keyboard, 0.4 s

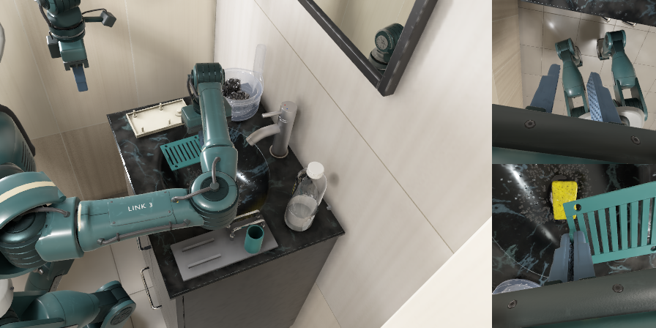R -24 828 733, 0 100 -1, -89 -1 -45, 3. L -309 677 763, 0 100 0, 35 0 -94, 34. Base. Camera 1758, 7 78 63, 100 -9 0

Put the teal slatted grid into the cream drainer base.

R> x3 B 0 0 10.4
